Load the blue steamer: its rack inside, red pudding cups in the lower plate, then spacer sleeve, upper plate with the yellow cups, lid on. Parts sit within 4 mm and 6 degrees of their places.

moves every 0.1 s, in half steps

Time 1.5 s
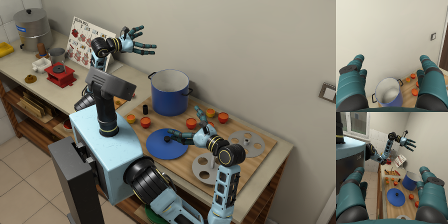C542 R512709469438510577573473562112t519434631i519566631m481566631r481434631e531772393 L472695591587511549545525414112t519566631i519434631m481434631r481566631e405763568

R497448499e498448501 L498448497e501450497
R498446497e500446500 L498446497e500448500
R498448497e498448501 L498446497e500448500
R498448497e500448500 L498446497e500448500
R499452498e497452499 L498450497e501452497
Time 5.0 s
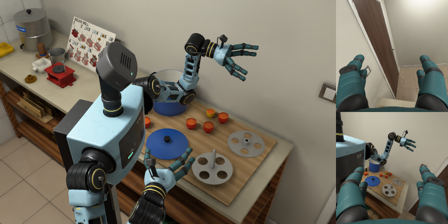C542 R497694416527510596593473477112t519434631i519566631m481566631r481434631e445754357 L573679519590511458456525414112t519566631i519434631m481434631r481566631e514747560

hold
hold
hold
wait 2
E501500
E516503
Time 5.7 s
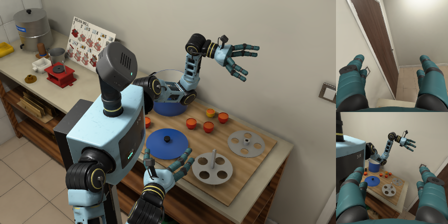C542 R497694416527510596593473476112t519434631i519566631m481566631r481434631e445754357 L573679519590511458456525414112t519566631i519434631m481434631r481566631e515747559

E545510
E580517
E607523
E618525
E608523
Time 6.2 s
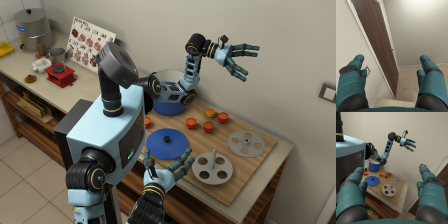C542 R497694416527510596593473476112t519434631i519566631m481566631r481434631e445754357 L573679519590511458456525414112t519566631i519434631m481434631r481566631e515747559

E579517
hold
hold
hold
hold
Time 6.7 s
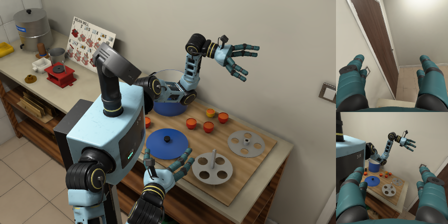C542 R497694416527510596593473476112t519434631i519566631m481566631r481434631e445754357 L573679519590511458456525414112t519566631i519434631m481434631r481566631e515747559

hold
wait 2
L491514511500500503500t500488500i500512500m500512500r500488500
L485532522502502507500
L476560540504502511500t500489500i500511500m500511500r500489500
L468582553506504515500t500489499i500511499m500511499r500489499
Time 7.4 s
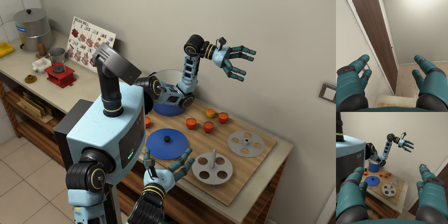C542 R497694415527510596593473476112t519434631i519566631m481566631r481434631e445754357 L571686523589515457454525415091t519553631i519446631m481446631r481554631e512750558

L465598564505504519500t500489500i500511500m500511500r500489500
L461604568507504521500t500489500i500511500m500511500r500489500e445564464
L460610566505506522500t500488500i500512500m500512500r500488500e430556475
L463612560507506523500t500488500i500511500m500511500r500489500e412550489
L465618551508506525500t500488500i500511500m500511500r500489500e391540502
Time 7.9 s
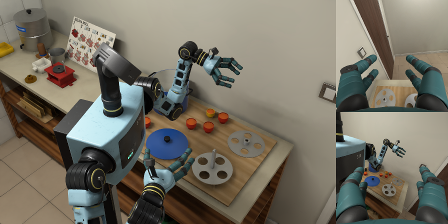C542 R497694415527510596593473476112t519434631i519566631m481566631r481434631e445754357 L564708536584529454448521417057t519535631i519462631m481462631r481538631e499764551

L465620541508506525500t500489500i500512500m500512500r500488500e393536494
L465624528508506525500t500495500i500510500m500510500r500490500
L468628515507506526500t500496500i500505500m500505500r500495500e400528474
L472628500507506526500t500496499i500505499m500505499r500495499e398518477
L475630490507506526500t500487497i500516496m500516496r500484496
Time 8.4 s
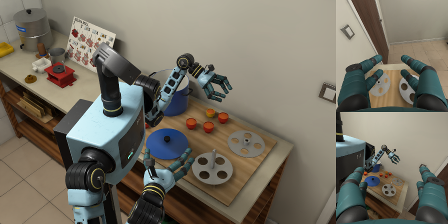C542 R497694416527510596593473476112t519434631i519566631m481566631r481434631e445754357 L557735540575546452441516421036t519525631i519473631m481473631r481527631e477771547

L477626477506506525500t500496499i500508498m500508498r500492498
L481624467506508525500t500503501i500498501m500498501r500502501
L485620452507508523500i500493502m500493502r500507502
L488616442507508523500e447504458
L490612433505506522500e455504457
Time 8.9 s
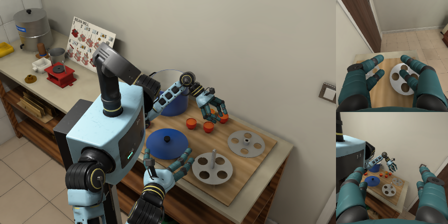C542 R497694416527510596593473476112t519434631i519566631m481566631r481434631e445754357 L554760533565558451435509424034t519525631i519475631m481475631r481525631e461773539

L492608427505506522500e463502460
L493604423504506521500e469502465
L495598427505506519500e477500471
L495582439503506515500e485502478
L495560455503504512500e491500485
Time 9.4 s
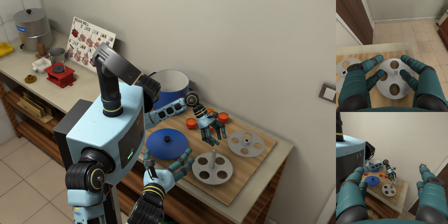C542 R497694415527510596593473476112t519434631i519566631m481566631r481434631e445754357 L553783516553569451431501428035t519526631i519474631m481474631r481526631e454773532

L496534476e496500492
L496514489
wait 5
L498498503
hold
hold
